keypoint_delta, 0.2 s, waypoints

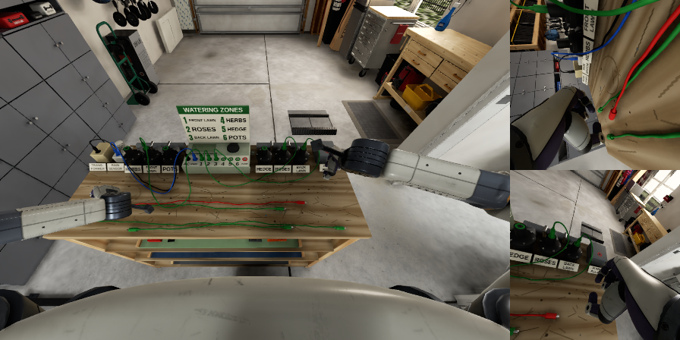R 244 470 350, -10 99 4, 37 0 93, 10, tips 17 29 106, 18 65 107, 6 43 74, -10 40 66, -21 39 60. L -573 594 276, -75 62 -23, 29 0 -96, 11, tips 18 -29 107, 17 -65 108, 7 -44 74, -10 -40 66, -21 -39 60. Base. Head 0 53. Camera 1518, 0 80 60, 100 0 0

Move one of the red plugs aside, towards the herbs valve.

R501500500497500496501500504t500500500i500500500m500500500r500500499l500500500 L500501500501499495499499504t500500500i500500500m500500500r500500500l501500500 B500500500
